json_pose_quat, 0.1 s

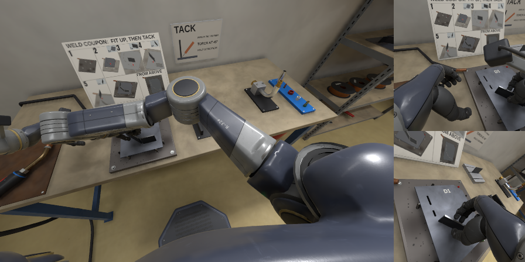R 468 146 61, 6 -2 -100, 64 -77 5, 19, tips 15 29 124, 24 64 125, 6 64 125, -10 41 65, -22 39 59. L 489 303 104, 2 -60 -80, -100 -4 0, 64, tips 15 -7 124, 21 -86 126, 4 -86 125, -12 -87 122, -27 -89 109. Base. Camera 103 -19 509, 56 -17 -81, -29 -96 0
{"right": {"position": [0.468, 0.146, 0.061], "rotation": [0.018, 0.940, 0.340, 0.025], "gripper": 0.019, "thumb": [0.015, 0.029, 0.124], "index": [0.024, 0.064, 0.125], "middle": [0.006, 0.064, 0.125], "ring": [-0.010, 0.041, 0.065], "little": [-0.022, 0.039, 0.059]}, "left": {"position": [0.489, 0.303, 0.104], "rotation": [0.220, 0.684, -0.656, 0.229], "gripper": 0.064, "thumb": [0.015, -0.007, 0.124], "index": [0.021, -0.086, 0.126], "middle": [0.004, -0.086, 0.125], "ring": [-0.012, -0.087, 0.122], "little": [-0.027, -0.089, 0.109]}, "base": [0.000, 0.000, 0.000]}

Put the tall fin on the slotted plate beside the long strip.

{"right": {"position": [0.468, 0.145, 0.071], "index": [0.024, 0.065, 0.126], "ring": [-0.010, 0.040, 0.065], "little": [-0.021, 0.039, 0.059]}, "left": {"thumb": [0.016, -0.007, 0.124], "ring": [-0.013, -0.087, 0.121], "little": [-0.028, -0.088, 0.109]}}
